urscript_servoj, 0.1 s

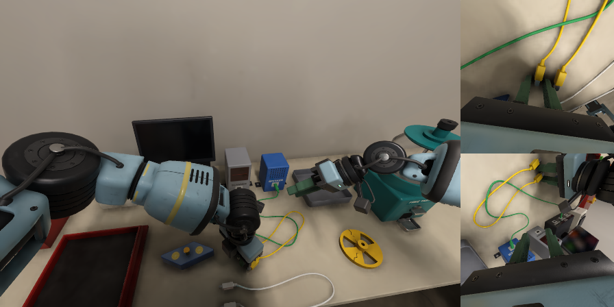R joints 105 69 -99 112 -62 42 -166, 469 -222 158, 21 70 -68, -28 71 64, 33. L joints 110 -2 -118 93 -89 62 37, 379 -57 14, -1 0 -100, -83 -55 0, 25. Torso joints 475. Base. Camera 152 -9 557, 78 -8 -62, -10 -99 0
servoj([1.8393, 1.2036, -1.7320, 1.9477, -1.0765, 0.7371, -2.8951]) # right
rq_move(178) # right
servoj([1.9140, -0.0270, -2.0536, 1.6299, -1.5469, 1.0863, 0.6510]) # left
rq_move(198) # left
set_torso([0.475])
set_base([0.000, 0.000, 0.0000])

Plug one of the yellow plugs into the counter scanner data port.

rq_move(255) # left
set_base([0.000, 0.000, -0.0001])
